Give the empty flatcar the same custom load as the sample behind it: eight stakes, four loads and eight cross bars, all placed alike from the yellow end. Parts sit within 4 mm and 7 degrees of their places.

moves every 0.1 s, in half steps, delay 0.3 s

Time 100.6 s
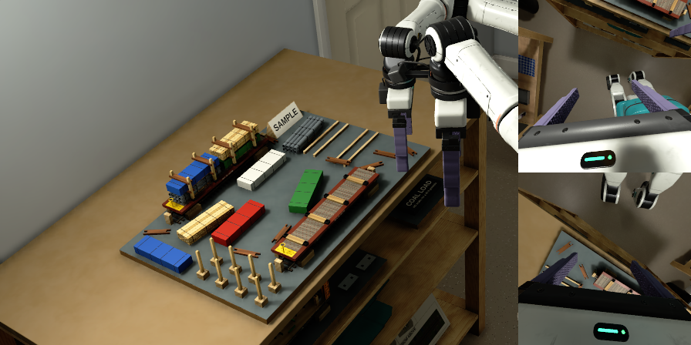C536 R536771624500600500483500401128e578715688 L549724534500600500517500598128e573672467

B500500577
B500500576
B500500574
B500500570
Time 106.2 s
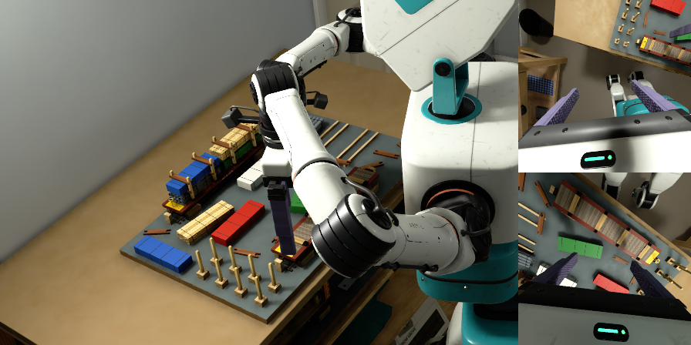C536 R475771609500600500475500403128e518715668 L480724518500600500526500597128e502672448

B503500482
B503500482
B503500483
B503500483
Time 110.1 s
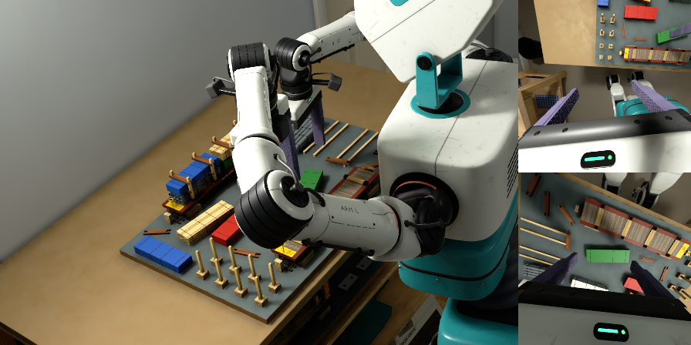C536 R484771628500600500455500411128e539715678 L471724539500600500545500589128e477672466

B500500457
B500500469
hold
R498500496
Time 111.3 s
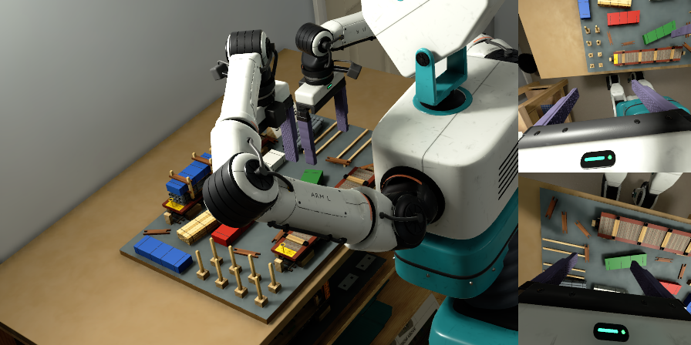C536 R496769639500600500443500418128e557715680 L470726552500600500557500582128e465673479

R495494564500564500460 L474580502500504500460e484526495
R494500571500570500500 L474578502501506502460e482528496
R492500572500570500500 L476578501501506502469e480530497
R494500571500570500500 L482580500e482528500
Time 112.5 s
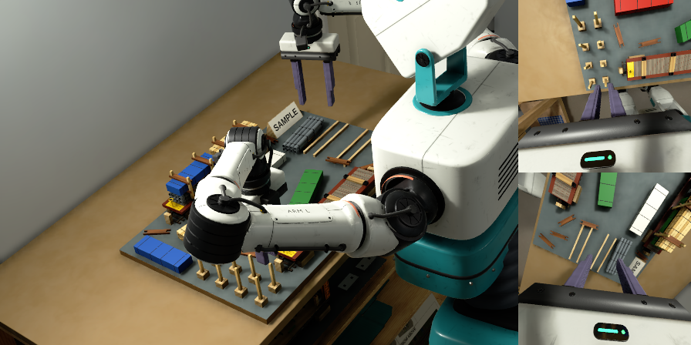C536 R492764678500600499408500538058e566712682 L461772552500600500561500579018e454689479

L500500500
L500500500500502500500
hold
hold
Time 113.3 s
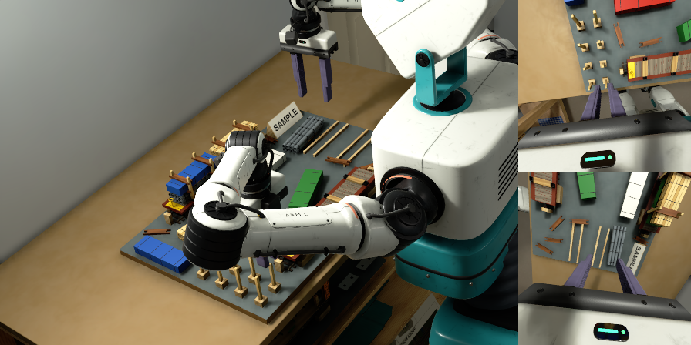C536 R492764683500600500416500554058e566712682 L461773552500600500562500578018e453692479

L500528500
L500518500
L500508500
L500502500
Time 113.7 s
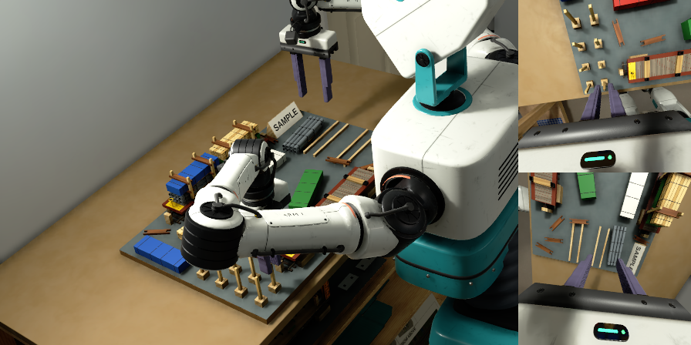C536 R492764683500600500416500554058e566712682 L462778553500600500563500578018e451693481

hold
hold
L500500500500500500482
hold
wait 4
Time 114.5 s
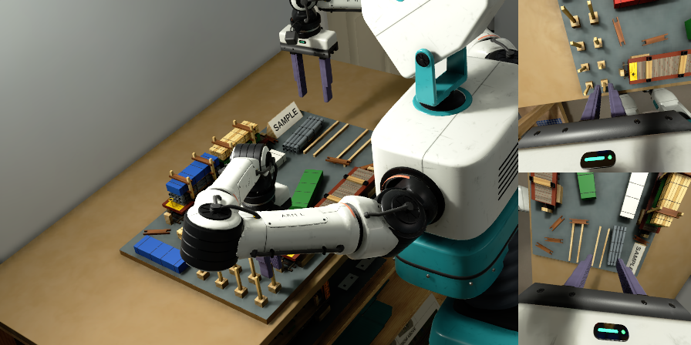C536 R492764683500600500416500554058e566712682 L462781553500600500563500578018e451694481

hold
hold
L500484500
L501466502
L506446508
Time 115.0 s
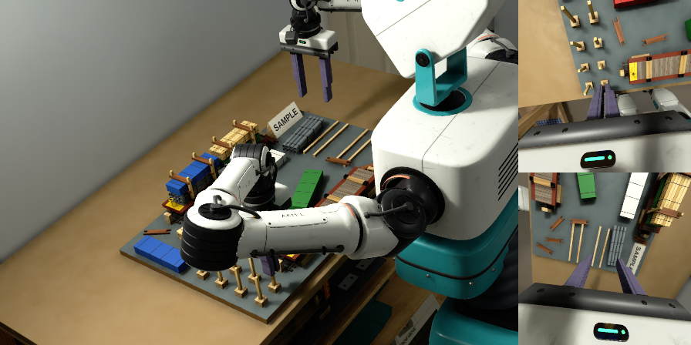C536 R492764683500600500416500554058e566712682 L462781553500600500563500578005e451694481

L514436518e509466513
L533454542e501456546
L554482565e495454581
L565496581e495458604
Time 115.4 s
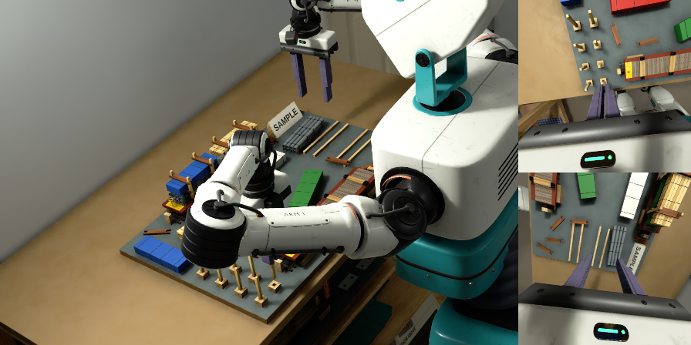C536 R492764683500600500416500554058e566712682 L462774554500600500563500578005e452692481

L569500586e501464610
L572502587e509470613
L573502589e517476611
L573500589e525484609
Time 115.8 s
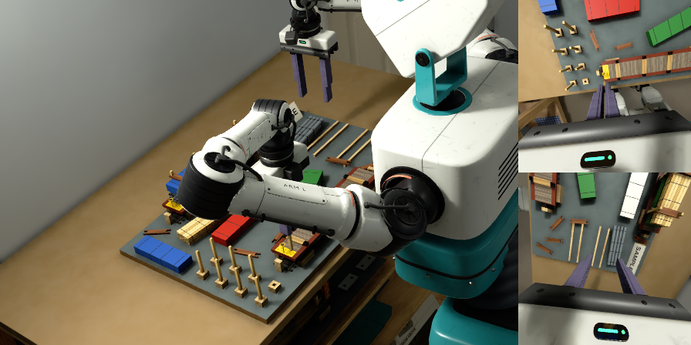C536 R492764683500600500416500554058e566712682 L474768568499600499563501578005e452682497

L571500589e529490604
L571500589e536494601
L571502589e542500598
L571502589e546506593
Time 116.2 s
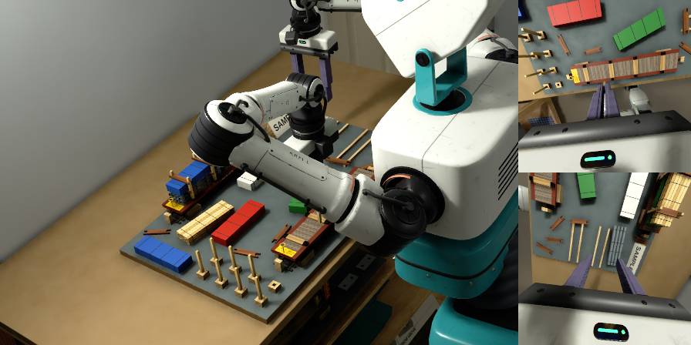C536 R492764683500600500416500554058e566712682 L489768587499600499563501578005e456676522

L569504586e551510586
L564506580e550512575
L554506569e546514562
L534506543
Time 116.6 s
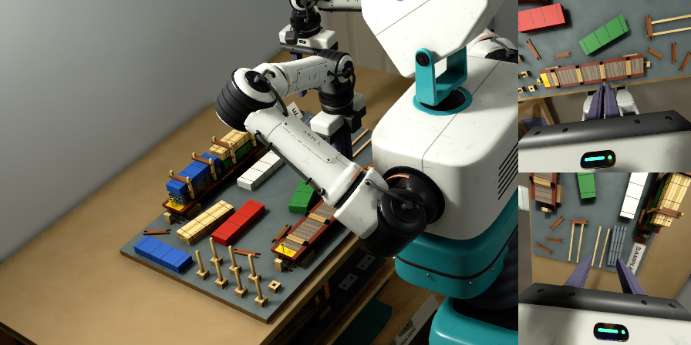C536 R492764683500600500416500554058e566712682 L503768604499600499563501578005e465676545

L515506519
L502502508
L499500503502500499500
hold
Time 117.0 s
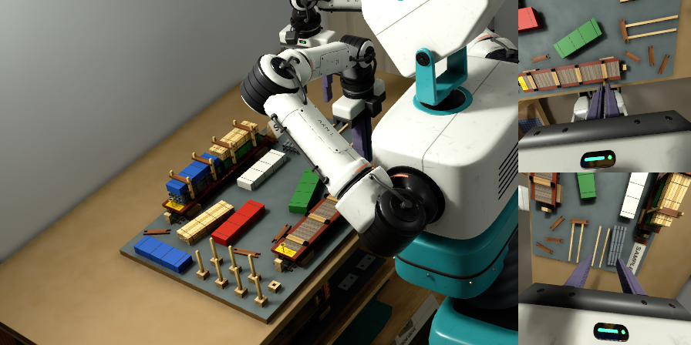C536 R492764683500600500416500554058e566712682 L515769618499600499563501578005e476679559

hold
hold
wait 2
L500502500
L500504500
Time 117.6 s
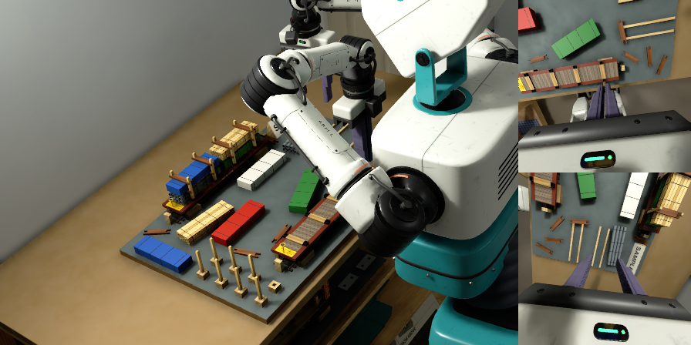C536 R492764683500600500416500554058e566712682 L515769619500600500563500578005e475680559

L500508500
L500508500
L500510500
L500510500
L500516500
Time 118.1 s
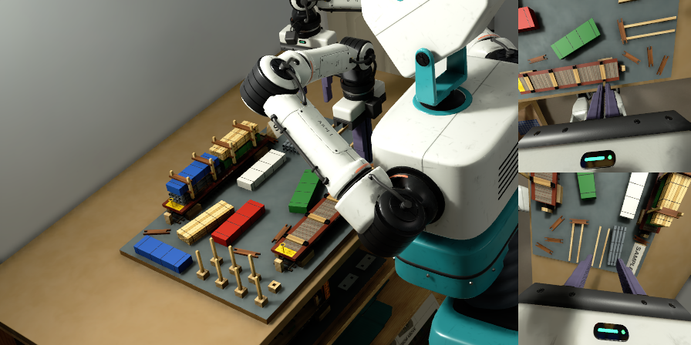C536 R492764683500600500416500554058e566712682 L515770619500600500563500578005e475680559

L500522500
L498522501
L498524501
hold
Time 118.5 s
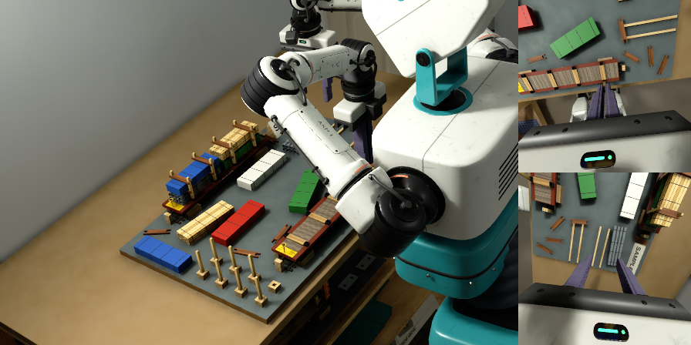C536 R492763682500600500416500554058e566712682 L515771619500600500563500578005e475680560

hold
hold
L503510496
L503498496
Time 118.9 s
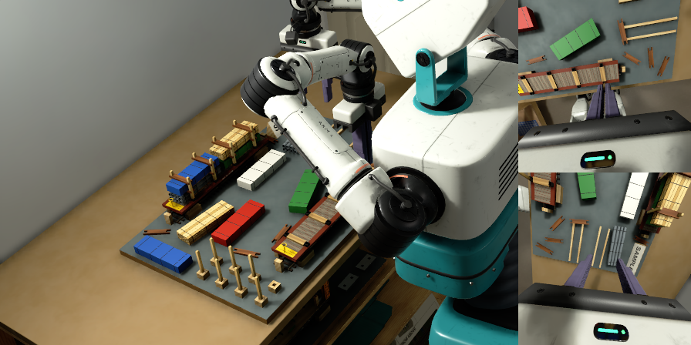C536 R492764682500600500416500554058e566712682 L515772619500600500563500578005e475681560

L503488496
L502478499
L500484500
L500494500
hold
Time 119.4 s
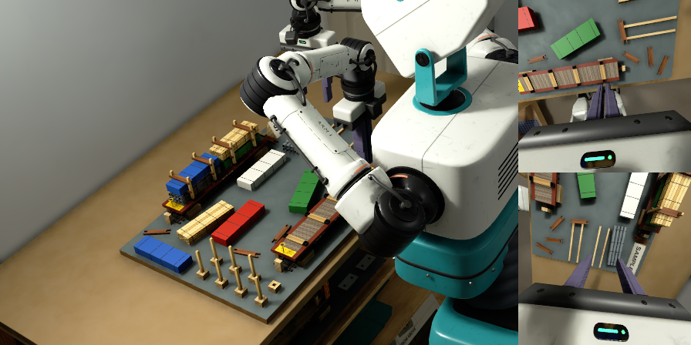C536 R492764683500600500416500554058e566712682 L515770619500600500563500578005e475680559

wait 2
L496500502502500504500
L495500503505500506500
L496502502506498508500
L496504502506498508500
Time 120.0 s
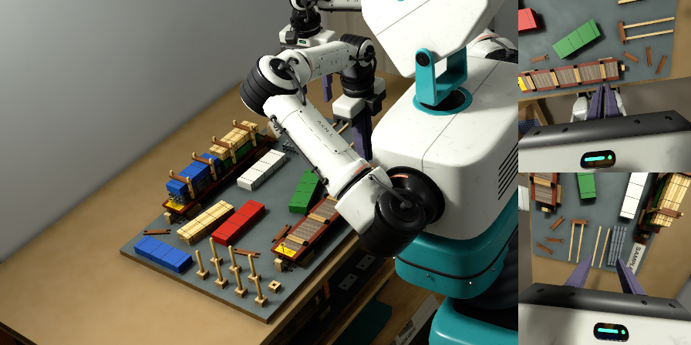C536 R492764683500600500416500554058e566712682 L515768619500600500563500578005e475680559

L496508502
L498508501
L500510500
L500510500
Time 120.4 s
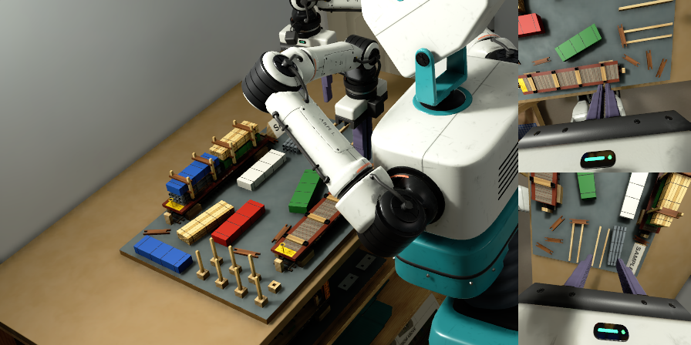C536 R492764683500600500416500554058e566712682 L514769619495600504562500578005e477677558

L500510500
L500512500e505498502
L500514500
L500514500
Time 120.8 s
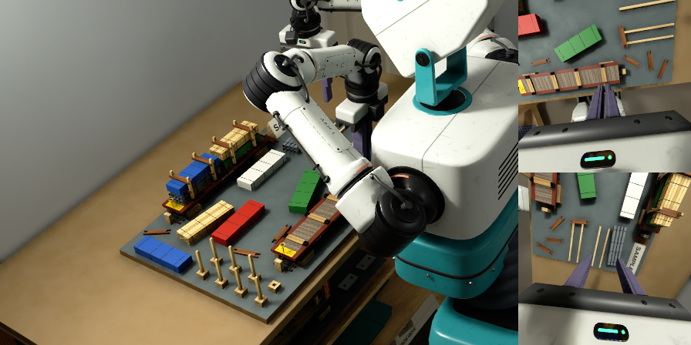C536 R492764683500600500416500554058e566712682 L514771620494600505562500578005e477678559

L500510500
L500506500
L500504500
hold
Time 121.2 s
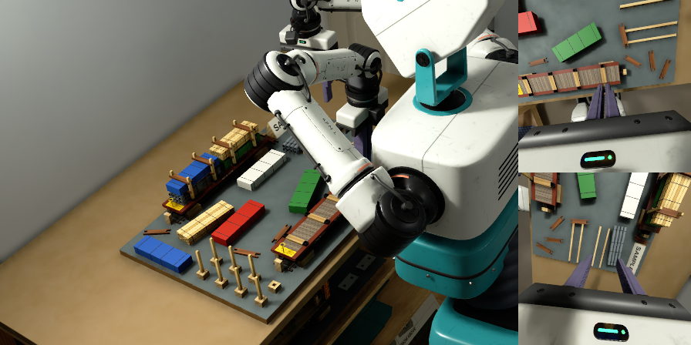C536 R492764683500600500416500554058e566712682 L514773620494600505562500578005e478678560

hold
hold
L500500500500500500513
hold
